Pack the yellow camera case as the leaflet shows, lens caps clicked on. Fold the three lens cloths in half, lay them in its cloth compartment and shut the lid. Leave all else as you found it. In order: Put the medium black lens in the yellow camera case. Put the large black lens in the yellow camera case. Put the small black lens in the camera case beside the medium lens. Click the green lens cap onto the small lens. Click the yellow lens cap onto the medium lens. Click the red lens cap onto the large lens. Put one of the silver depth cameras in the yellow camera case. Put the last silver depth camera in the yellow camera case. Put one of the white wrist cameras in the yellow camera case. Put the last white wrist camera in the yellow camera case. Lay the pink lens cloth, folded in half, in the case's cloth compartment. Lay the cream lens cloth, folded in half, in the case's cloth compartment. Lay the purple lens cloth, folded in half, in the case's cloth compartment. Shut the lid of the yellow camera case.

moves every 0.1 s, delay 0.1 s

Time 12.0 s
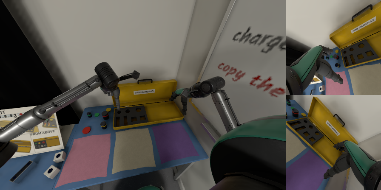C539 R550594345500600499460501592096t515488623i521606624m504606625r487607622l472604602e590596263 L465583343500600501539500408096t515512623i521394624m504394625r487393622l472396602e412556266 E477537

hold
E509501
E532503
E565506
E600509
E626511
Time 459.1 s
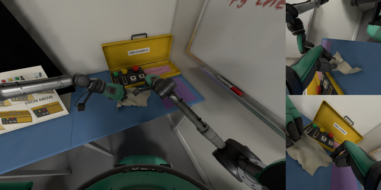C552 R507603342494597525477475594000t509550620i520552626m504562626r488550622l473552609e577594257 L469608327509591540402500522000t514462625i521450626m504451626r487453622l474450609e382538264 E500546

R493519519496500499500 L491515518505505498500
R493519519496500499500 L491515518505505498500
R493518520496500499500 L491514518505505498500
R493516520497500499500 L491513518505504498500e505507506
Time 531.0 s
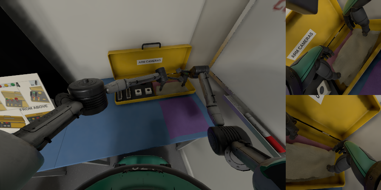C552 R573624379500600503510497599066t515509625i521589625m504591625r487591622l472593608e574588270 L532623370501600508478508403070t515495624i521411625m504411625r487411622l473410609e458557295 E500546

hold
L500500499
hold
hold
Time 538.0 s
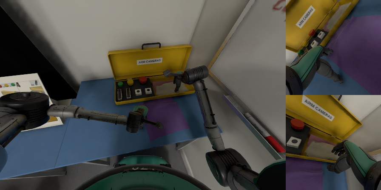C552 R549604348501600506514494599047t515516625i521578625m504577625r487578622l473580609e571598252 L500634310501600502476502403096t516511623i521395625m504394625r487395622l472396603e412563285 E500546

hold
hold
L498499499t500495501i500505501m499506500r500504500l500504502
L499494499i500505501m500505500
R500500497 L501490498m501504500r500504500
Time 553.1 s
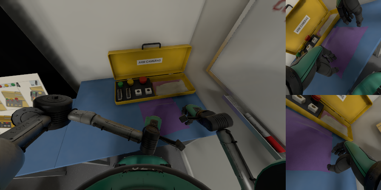C552 R560625307500600499504501600046t515517625i521578625m504577625r487578622l473580609e581595203 L516629292501600501473501404040t514481625i523426628m504427627r487427623l470424612e427569287 E500546

R500497501 L499501502500495500500t501504500r500493499l501495499
R500497501 L499501502500495500500
R500497501 L500501501500496500500t501500500i499500500
R500497501 L499500501500496500500t501499500r500499500e504499501
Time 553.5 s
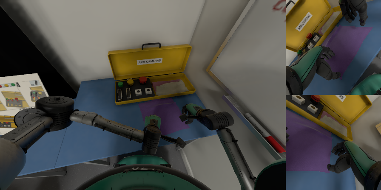C552 R560624307500600499504501600046t515517625i521578625m504577625r487578622l473580609e581595204 L516629293501600501479501402064t514493624i522414625m504415626r487415622l472412609e428571287 E500546

R500497501 L499500502500496501500
L499501502499496501500t500499500
L500501502499496500500
L500501502500496500500
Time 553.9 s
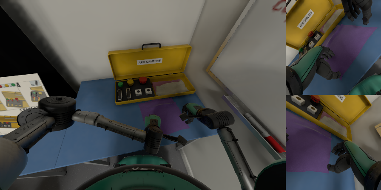C552 R560623307500600499504501600046t515517625i521578625m504577625r487578622l473580609e581595205 L515630294500600500485500401063t515492624i521414626m504415626r487414622l472412609e429571287 E500546

L499500502500496500500
L499500502500496500500
L499500502500496500500
hold
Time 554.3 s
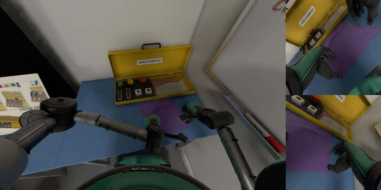C552 R560623307500600499504501600046t515517625i521578625m504577625r487578622l473580609e581595205 L515630295500600500491500400063t515492624i521414626m504415626r487414622l472412609e430572286 E500546

hold
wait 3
L500502500
L500506500
L500509499
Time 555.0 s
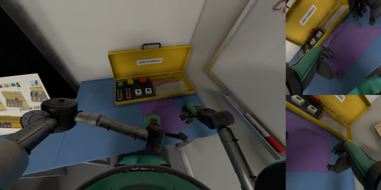C552 R560623307500600499504501600046t515517625i521578625m504577625r487578622l473580609e581595205 L515631295500600500493500400063t515492624i521414626m504415626r487414622l472412609e430573286 E500546

L500508499
L500505500
L500504501
L500504500
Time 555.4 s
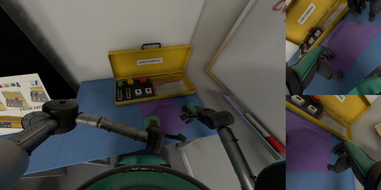C552 R560623307500600499504501600046t515517625i521578625m504577625r487578622l473580609e581595205 L515634295500600500493500400063t515492624i521414626m504415626r487414622l472412609e431573285 E500546

L500506500
L500507500m501499500
hold
hold
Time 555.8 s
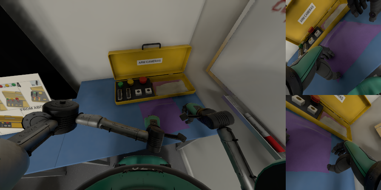C552 R560623308500600499504501600046t515517625i521578625m504577625r487578622l473580609e581595205 L515634295500600500493500400063t514493624i521414626m504415625r487414622l472412609e431574285 E500546

hold
Lt501498501m501498501
R501500501
Lt502498501
hold
Lt502498500m501497500
R500500501
Li501501500m500500501r500502500l500501500
Lt501497500i500501500m500501500r500504500l500505500
Lt501486500i500507500m500504500r500506500l500506500
Lt502476497i500512499m500507499
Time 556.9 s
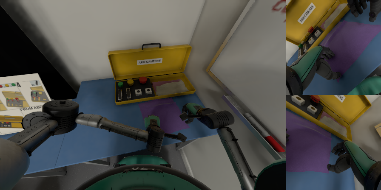C552 R560623308500600499504501600046t515517625i521578625m504577625r487578622l473580609e581595205 L515634295500600500493500400063t514493624i521415625m504415625r487416622l472414610e431574285 E500546

Lt503471496i500514499m500508499
Lt503464493i500518498m500509499r500502500l500502500
Lt503473494i500516498m500508499r500506500l500506500
Lt499514502i500501500m500499501r500502500l500501500
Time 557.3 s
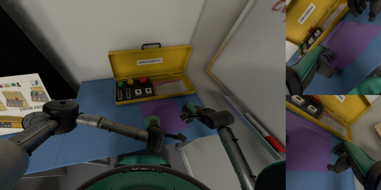C552 R560623308500600499504501600046t515517625i521578625m504577625r487578622l473580609e581595205 L515634296500600501493501400033t516470622i521421625m504423624r487420622l472419609e431574285 E500546

Lt498526505i500496501m500495501r500498500l500497500
Li500495501
Lt500515502i501495501m500495501
Lt500515502
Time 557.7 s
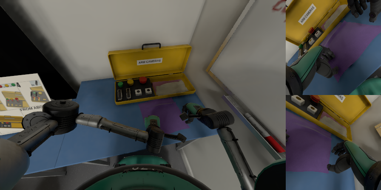C552 R560623308500600499504501600046t515517625i521578625m504577625r487578622l473580609e581595205 L515634296500600502493502400038t515475623i521422625m504422625r487421622l473418610e431574285 E500546

L500500501500500500500t500516502
Lt500518502
Lt500516501i500499500
Li499501500m500501500
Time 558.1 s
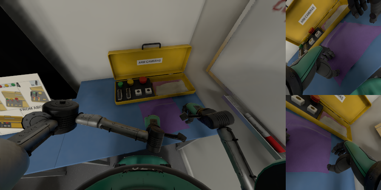C552 R560623308500600499504501600046t515517625i521578625m504577625r487578622l473580609e581595205 L516633296500600502493502400052t515485625i522418626m504419625r487420622l473417610e431574285 E500546

Li499502500
hold
Lt500506499i500501500
Lt500505499
Lt500503499
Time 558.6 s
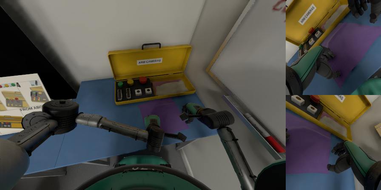C552 R560623308500600499504501600046t515517625i521578625m504577625r487578622l473580609e581595205 L516633296500600501493501400056t515491625i521420626m504420625r487420622l473417610e431574285 E500546

Lt500502500
L500499497t500505500i500497500m500497500r500497500l500497500
L500496495t500505500
L501494494t500502500r500497500
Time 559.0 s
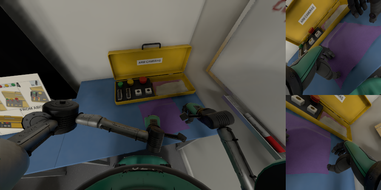C552 R560623308500600499504501600046t515517625i521578625m504577625r487578622l473580609e581595205 L515633295500600501493501400060t515493624i521419626m504419625r487419622l472416610e431574285 E500546

L501496494t500496500
L501499493t500495500
L502500493
L502501494
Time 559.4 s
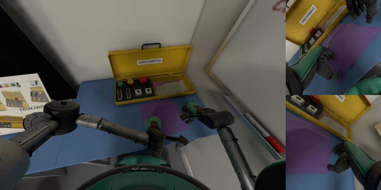C552 R560623308500600499504501600046t515517625i521578625m504577625r487578622l473580609e581595205 L516632293500600501493501400059t515491624i521417626m504417625r487417622l473414610e431574285 E500546

L500503497t500499500
L499504499t500499500
L500504500
L500504500
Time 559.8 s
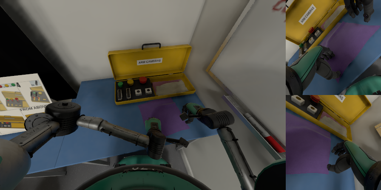C552 R560623308500600499504501600046t515517625i521578625m504577625r487578622l473580609e581595205 L516633292500600501493501400058t515490624i521417626m504417625r487417622l473414610e432575284 E500546

L500504500
hold
L499504500
hold
Lt502499501
hold
Lt501494501i500505500m500505500r500505500l500504500
Lt501489500i500510500m500511500r500511500l500509500
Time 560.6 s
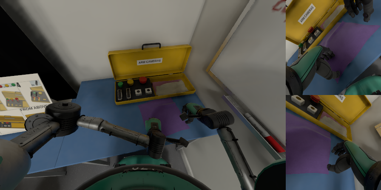C552 R560623308500600499504501600046t515517625i521578625m504577625r487578622l473580609e581595205 L516634292500600501493501400057t514490624i521417626m504417625r487417622l473414610e432575284 E500546

Lt501489500i500511500m500512500r500512500l500511500
Lt501489500i500512500m500511500r500511500l500510500
Lt501501500i500506500m500505500r500505500l500503500
Lt501493499i500504499m500501499r500506500l500505500
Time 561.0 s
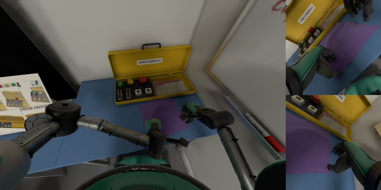C552 R560623308500600499504501600046t515517625i521578625m504577625r487578622l473580609e581595205 L516634291501600500493500400044t514487625i521428626m504430625r487429622l473426610e432575284 E500546

Lt502475495i500512496m500505498r500505500l500507500
Lt504458488i499520493m500509496
L499504502t505453484i499520493m500511496r500503500
Lt504468487i499515495m500511497r500505500l500506500
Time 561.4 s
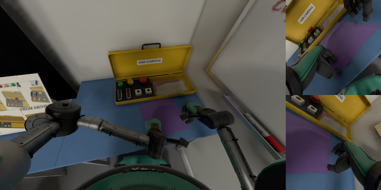C552 R560623308500600499504501600046t515517625i521578625m504577625r487578622l473580609e581595205 L516634291500600500493500400018t515471622i521441622m504436623r487435622l473433610e432576284 E500546

Lt499518508i501487505m500493504r500499500l499500500
Lt499520508i501486504r500494500l500496500
Li502484505
L500501500t499512503i502486503m500493502r500496500
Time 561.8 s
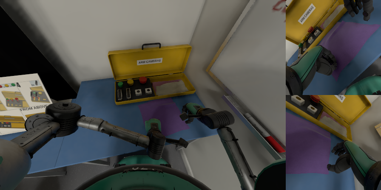C552 R560623308500600499504501600046t515517625i521578625m504577625r487578622l473580609e581595205 L516634292500600502493502400008t516462622i520441623m504438624r487436622l472434610e432576284 E500546

Lt500511502i501489502m500495501
Lt500509502i501490502r500501500
Lt500509502m499497501
Lt500509502m499499501
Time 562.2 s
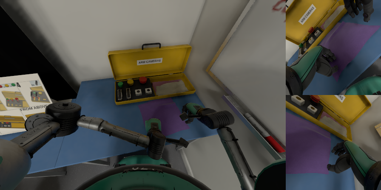C552 R560623308500600499504501600046t515517625i521578625m504577625r487578622l473580609e581595205 L516634292501600502493502400023t515470624i521432626m504432625r487432622l473431610e432575284 E500546

Lt500509502m500501500
L499502499i500496500m500503499
L499498499i500498500
L499495499t500512501i500497500m500498500r500497500l500497500
L499495500t500515499i499496499m500492500r500492500l500491500
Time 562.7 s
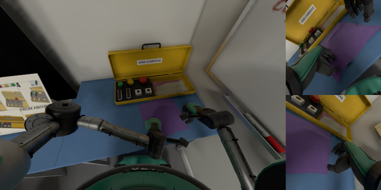C552 R560623308500600499504501600046t515517625i521578625m504577625r487578622l473580609e581595205 L516633292500600501493501400030t515475625i522427626m504433625r487433622l473431610e432575284 E500546

Li499492499m500486500r500488500l500486500
Lt500505499r500489500
L500500501t500500499l500494499
L500500501500499500500t500498500i500499500
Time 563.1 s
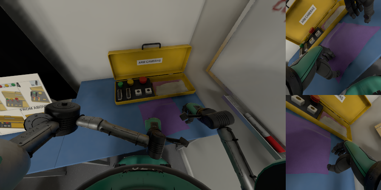C552 R560623308500600499504501600046t515517625i521578625m504577625r487578622l473580609e581595205 L516632292500600501493501400053t515489624i521420626m504421625r487422622l473418610e432575284 E500546

hold
L500499500
L500499500499500500500
hold
